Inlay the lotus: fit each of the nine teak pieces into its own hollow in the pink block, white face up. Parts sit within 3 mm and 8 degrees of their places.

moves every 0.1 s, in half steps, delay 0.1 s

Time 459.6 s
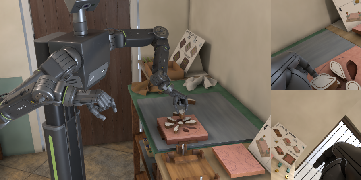C523 R478612477558582500582442499019t512517604i513562605m505536562r492534555l482533550e377625507 L554681616506595468401502486013t512478604i513442605m506463553r492464547l482465543e531603692

L495526503e495530503
L497516502
hold
hold
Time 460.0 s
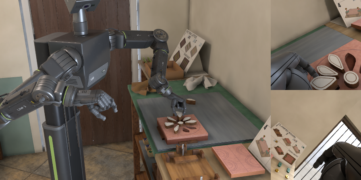C523 R478612477557582499582443499019t512517604i513562605m505536562r492534555l482533550e377625507 L553685617506595468401501486013t512478604i513442605m506463553r492464547l482465543e531607693

Lt502490498
hold
hold
L499500503500498500500
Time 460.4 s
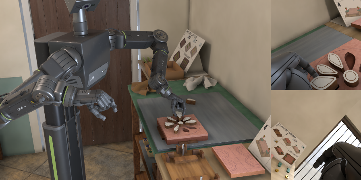C523 R478612477557582499582443499019t512517604i513562605m505536562r492534555l482533550e377625507 L552685616506595468401501486013t513478604i513443605m506463553r492464547l482465543e531607693

L498500501500496500500
L498502501500494500500
L498506501
L498508501
